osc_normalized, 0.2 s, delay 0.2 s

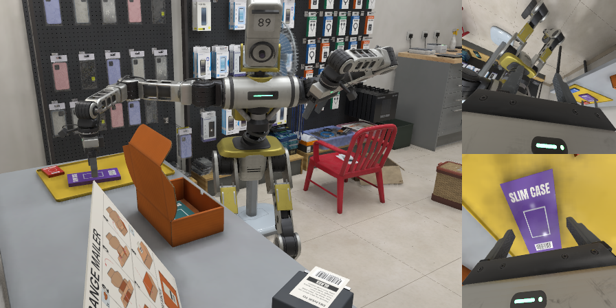R 222 -629 45, -1 0 -100, -97 -24 1, 105. L 324 123 250, -45 -21 -87, 58 -81 -11, 60. Base. Camera 1657 -360 602, -93 14 -34, 15 99 1

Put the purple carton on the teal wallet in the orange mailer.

[-0.002, -0.003, -0.012, 0.000, 0.000, 0.000, -0.91, 0.000, 0.000, 0.000, 0.000, 0.000, 0.000, -0.09, 0.000, 0.000, 0.000]
